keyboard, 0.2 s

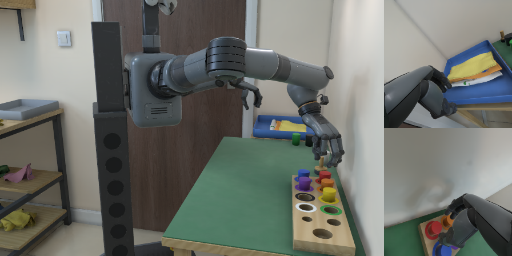R 387 360 975, 0 100 0, 37 0 -93, 45, tips 17 16 124, 26 78 125, 6 78 124, -13 40 67. L 290 344 1679, 16 99 4, -96 17 -22, 37, tips 17 -20 124, 26 -73 125, 6 -73 125, -15 -73 121. Base. Camera 1220, 0 26 97, 100 1 0

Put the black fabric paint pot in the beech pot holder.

R> d9 f1 w43 q1
